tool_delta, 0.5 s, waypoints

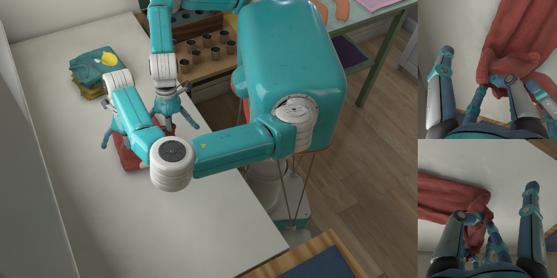R -112 884 728, 1 98 -18, 4 -18 -98, 1, tips 0 -15 121, 82 0 119, 0 -1 122, -76 0 122. L -225 891 669, 0 98 -18, -5 18 98, 0, tips 0 10 122, 76 0 122, 0 -3 125, -76 0 122. Base. Camera 1799, 1 79 61, 100 -1 0

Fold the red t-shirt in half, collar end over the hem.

R491482498497500498499t500519488i502500498m500471472r500500500 L508516498503500498499t500478485i500500500m500535469r500500500 B500500500
